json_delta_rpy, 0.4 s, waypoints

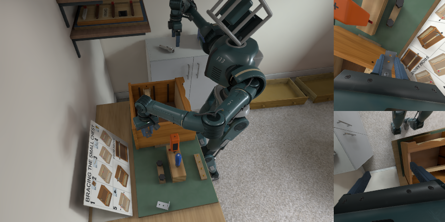R 276 -273 1217, -1 0 -100, 0 100 0, 110. L 524 246 1019, 0 0 -100, 96 26 0, 28. Base. Camera 533 853 1850, -12 -66 -75, -98 18 0

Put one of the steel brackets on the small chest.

{"right": {"position": {"x": -0.1, "y": -0.3, "z": -0.2}}, "left": {"position": {"x": -5.7, "y": -83.3, "z": 48.0}, "rotation": {"roll": -0.1, "pitch": 0.2, "yaw": 0.0}, "grip": 0.23}, "base": {"forward": -0.1, "left": 0.1, "turn_left": 0.0}}
